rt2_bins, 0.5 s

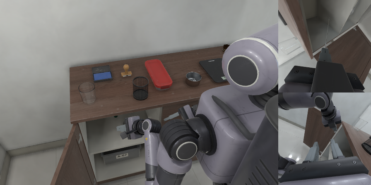R 316 154 791, -6 96 -27, 82 20 54, 40. L 366 375 770, 58 54 -61, -73 3 -68, 0. Camera -243 441 1556, 71 -18 -68, -25 -97 0

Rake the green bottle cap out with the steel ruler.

0 148 138 114 155 146 110 146 134 136 118 97 134 64 254
